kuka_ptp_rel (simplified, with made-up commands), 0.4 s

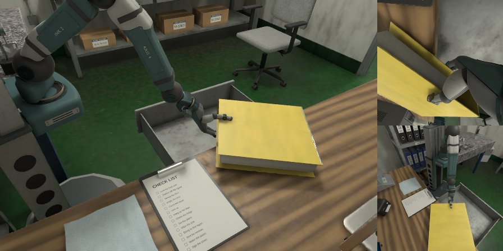R joints 46 43 114 -27 -172, 483 -464 219, 63 -77 -7, 5 12 -99, 68, tips 15 9 125, 21 90 126, 4 93 126. Torso joints 547. Camera -123 -858 826, 55 53 -65, 71 -71 2

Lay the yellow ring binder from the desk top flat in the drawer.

PTP_REL {A1 -0.06, A2 -9.04, A3 -4.28, A4 24.10, A5 0.01}
GRIP(53.2)
